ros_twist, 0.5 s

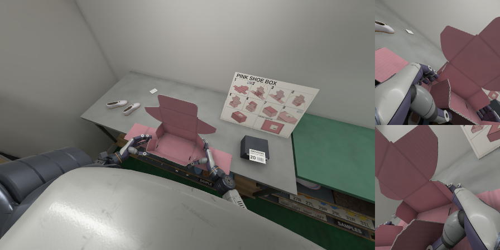R 372 93 893, 1 99 -15, 100 -1 5, 96, tips 15 -36 106, 21 129 107, 4 130 108, -13 131 105, -31 126 81. L 310 317 926, 44 -87 -23, -89 -45 0, 81, tips 15 1 124, 21 -94 125, 4 -94 125, -12 -95 121, -27 -93 108. Base. Head 21 56. Camera 113 24 1532, 53 20 -82, 35 -94 0

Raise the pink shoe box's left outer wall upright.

right_twist: {linear: {x: 0.000, y: 0.000, z: 0.000}, angular: {x: 0.00, y: 0.00, z: 0.00}}
right_gripper: {position: 0.096}
right_thumb: {thumb_x: 0.000, thumb_y: 0.000, thumb_z: 0.000}
right_index: {index_x: 0.002, index_y: 0.003, index_z: -0.001}
right_middle: {middle_x: 0.000, middle_y: 0.000, middle_z: 0.000}
right_ring: {ring_x: 0.000, ring_y: 0.000, ring_z: 0.000}
right_little: {little_x: 0.000, little_y: 0.000, little_z: 0.002}
left_twist: {linear: {x: 0.052, y: -0.001, z: 0.015}, angular: {x: 0.00, y: 0.00, z: 0.00}}
left_gripper: {position: 0.080}
left_thumb: {thumb_x: 0.001, thumb_y: -0.002, thumb_z: 0.000}
left_index: {index_x: 0.000, index_y: 0.000, index_z: 0.000}
left_middle: {middle_x: 0.000, middle_y: 0.000, middle_z: 0.000}
left_ring: {ring_x: 0.000, ring_y: 0.000, ring_z: 0.000}
left_little: {little_x: 0.000, little_y: 0.000, little_z: 0.000}
cmd_vel: {linear: {x: 0.000, y: 0.000}, angular: {z: 0.000}}
head: {pan: 0.00, tilt: 0.00}
